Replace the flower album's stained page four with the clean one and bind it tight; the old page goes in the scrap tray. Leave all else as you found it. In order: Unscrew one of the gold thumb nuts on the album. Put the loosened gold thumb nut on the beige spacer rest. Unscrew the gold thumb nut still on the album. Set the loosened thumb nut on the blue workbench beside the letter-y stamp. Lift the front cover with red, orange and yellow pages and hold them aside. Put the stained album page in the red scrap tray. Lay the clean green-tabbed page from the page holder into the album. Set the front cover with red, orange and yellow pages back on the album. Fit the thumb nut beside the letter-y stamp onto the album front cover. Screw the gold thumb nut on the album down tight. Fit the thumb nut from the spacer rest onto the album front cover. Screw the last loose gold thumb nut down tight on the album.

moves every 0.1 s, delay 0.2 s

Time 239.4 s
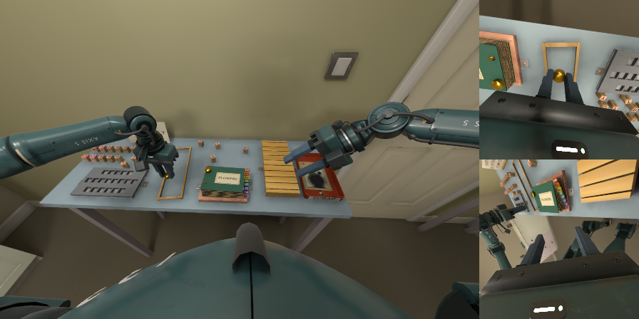C546 R534586325429571505570571495060e622526268 L437611338500600500400500507023e380551288 E503546

L537499496500447500500
L540500496500446500500
L541501495500446500500
L540501496500446501500
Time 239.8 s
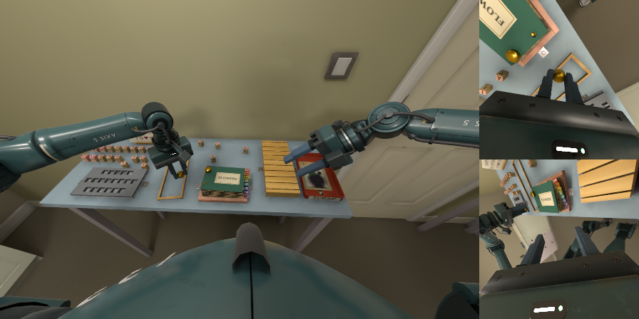C546 R534586325429571505570571495060e622526268 L450609337501600500422501437023e386552294 E503546

L536501496500451500500
L531500497500459500500e522504514
L522500498500470500500e516501510
L513500499500481500500
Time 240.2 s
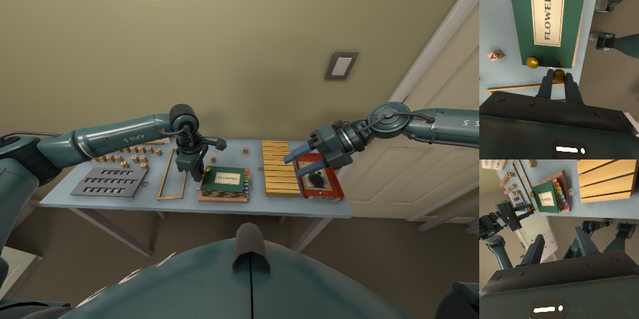C546 R534586325429571505570571495060e622526268 L466609335500600500483500402023e397556302 E503546

L506501499500491500500
hold
hold
hold
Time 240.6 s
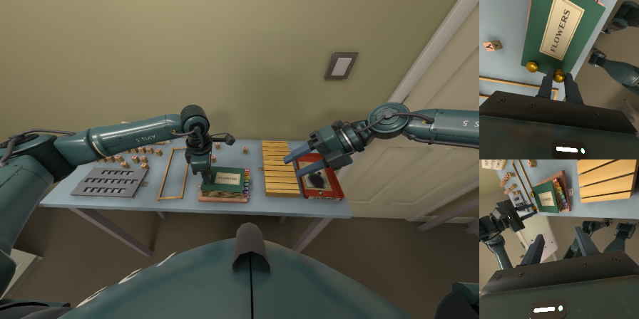C546 R534586325429571505570571495060e622526268 L471609334500600500507500400023e402557305 E503546

L499500500
hold
L498502499
L497503499
L496504499
L496504499
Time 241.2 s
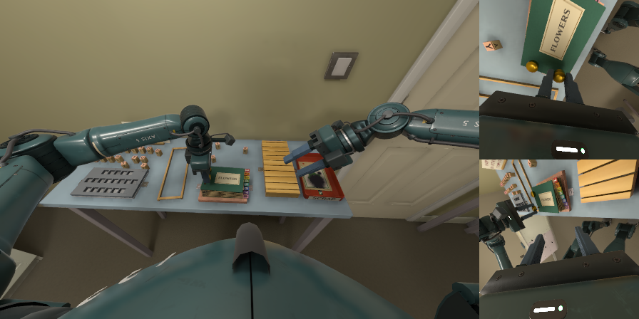C546 R534586325429571505570571495060e622526268 L471610334500600500507500400023e402557305 E503546

L496505499
L496504499
L496504499
L497503499
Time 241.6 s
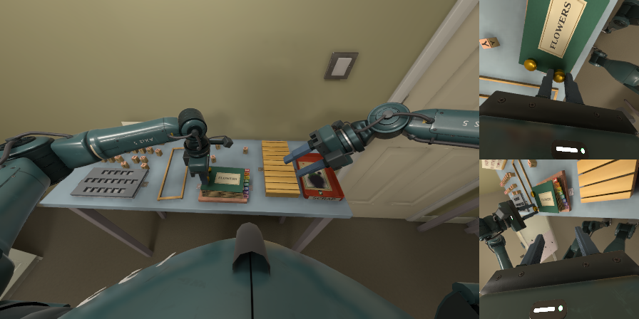C546 R534586325429571505570571495060e622526268 L469611334500600500507500400023e400558304 E503546

L498502500
L499501500
L499502500
L500503500
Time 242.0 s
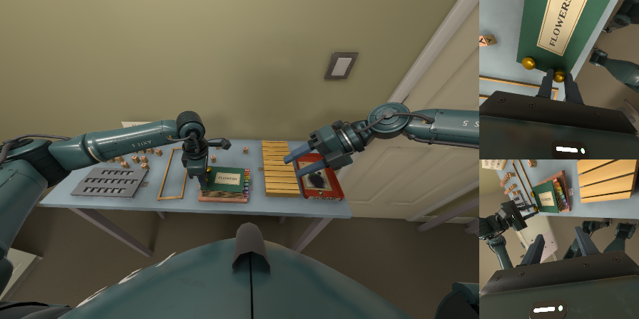C546 R534586325429571505570571495060e622526268 L468613333500600500506500400023e399559303 E503546

L500505500
L500505500
L500504500
L500498500
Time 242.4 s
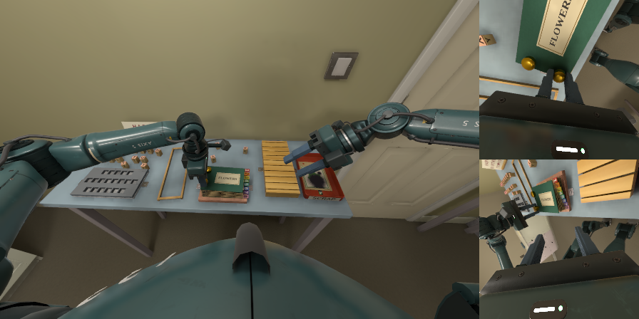C546 R534586325429571505570571495060e622526268 L468614334500600500507500400023e399559303 E503546

hold
hold
hold
hold
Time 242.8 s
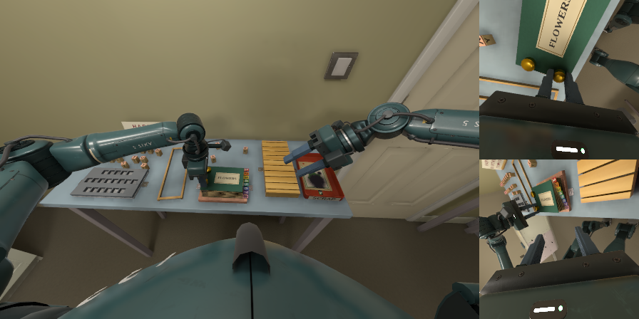C546 R534586325429571505570571495060e622526268 L468614334500600500507500400023e399559303 E503546

hold
L500498500
L501495501
L502494501
L504494501
L506493501
L507492502
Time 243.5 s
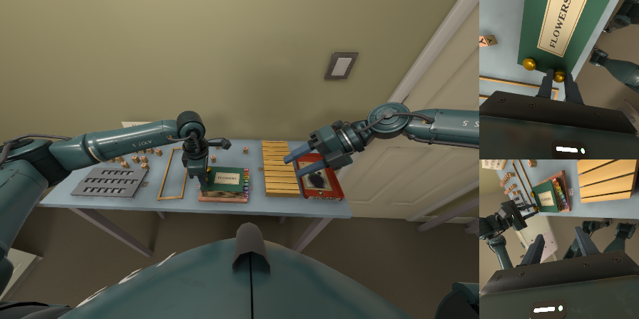C546 R534586325429571505570571495060e622526268 L468612334500600500507500400023e400559303 E503546

L506494501
L504496500
L502498500
hold
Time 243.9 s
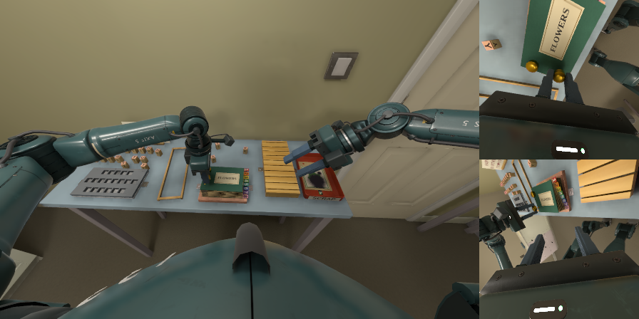C546 R534586325429571505570571495060e622526268 L471610334500600500507500400023e402558304 E503546

hold
hold
L499501500
hold
L497503499
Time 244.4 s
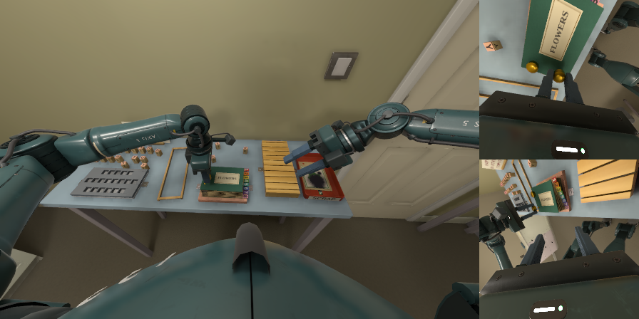C546 R534586325429571505570571495060e622526268 L471609334500600500507500400023e402557305 E503546

L496504499
L496505499
L496504499
L496504499
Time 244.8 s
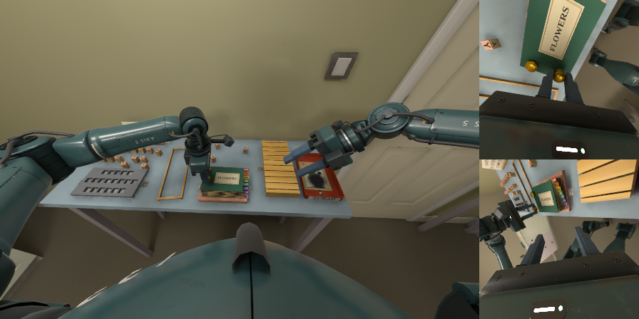C546 R534586325429571505570571495060e622526268 L470610334500600500506500400023e401558304 E503546

L497504499
L497504499
L498503500
L498502500
